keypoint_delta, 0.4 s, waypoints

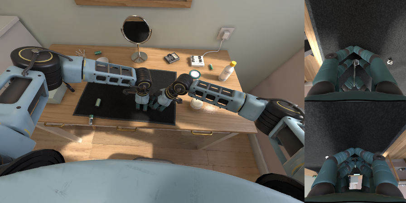R 11 582 311, -50 87 5, -10 0 -99, 0, tips 19 -7 131, 19 6 130, -19 8 131, -19 -8 131. L -54 598 319, -8 100 1, 9 0 100, 0, tips 19 2 132, 19 -9 132, -19 -15 131, -19 17 131. Base. Head 6 60. Camera 618, 0 87 49, 100 0 0

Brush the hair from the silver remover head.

R498499500500500500500500500t500502499i500497499m500495499r500505499 L500500500500500500500500500t500494497i500511496m500508497r500492497 B500500500
